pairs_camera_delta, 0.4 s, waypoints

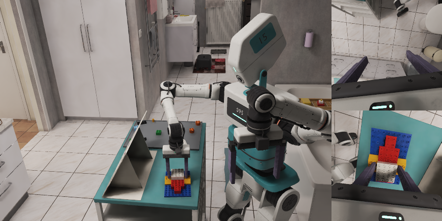R 59 322 1557, 5 90 44, -100 3 6, 73. L 273 202 960, 6 90 44, 99 -10 7, 128. Base. Camera 1016, -6 -90 -44

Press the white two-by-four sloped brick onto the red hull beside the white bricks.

R: position x=-1 y=-17 z=-1 rotation rx=-0.1 ry=-1.1 rz=-0.5 | L: position x=+0 y=+0 z=+0 | base forward=+0 left=+0 turn_left=+0.0
